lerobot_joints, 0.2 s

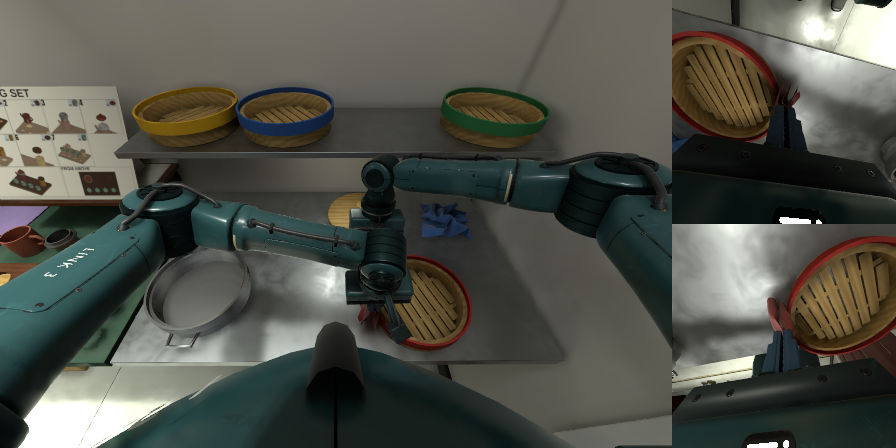R joints 83 22 -101 82 97 -82 -122, 455 -84 142, -23 1 -97, 0 -100 -1, 2. L joints 75 4 -99 101 65 -81 101, 347 -79 128, 14 -6 -99, 1 100 -6, 4. Torso joints 482. Base. Head 0 46. Camera 110 0 611, 70 0 -72, 0 -100 0
{"right_j1.pos": 83.2, "right_j2.pos": 22.4, "right_j3.pos": -100.7, "right_j4.pos": 81.7, "right_j5.pos": 97.5, "right_j6.pos": -82.1, "right_j7.pos": -121.7, "right_grip.pos": 2, "left_j1.pos": 74.7, "left_j2.pos": 3.9, "left_j3.pos": -98.8, "left_j4.pos": 101.4, "left_j5.pos": 64.5, "left_j6.pos": -81.5, "left_j7.pos": 100.5, "left_grip.pos": 3, "t1.pos": 482.2, "forward.pos": 0.0, "left.pos": 0.0, "turn_left.pos": 0.0, "pan.pos": -0.1, "tilt.pos": 45.8}

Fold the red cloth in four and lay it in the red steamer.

{"right_j1.pos": 82.3, "right_j2.pos": 26.4, "right_j3.pos": -100.6, "right_j4.pos": 83.7, "right_j5.pos": 96.7, "right_j6.pos": -81.0, "right_j7.pos": -123.9, "right_grip.pos": 1, "left_j1.pos": 73.4, "left_j2.pos": 1.3, "left_j3.pos": -98.6, "left_j4.pos": 98.2, "left_j5.pos": 63.4, "left_j6.pos": -80.1, "left_j7.pos": 100.3, "left_grip.pos": 2, "t1.pos": 482.1, "forward.pos": 0.2, "left.pos": 0.2, "turn_left.pos": 0.0, "pan.pos": 0.1, "tilt.pos": 45.7}
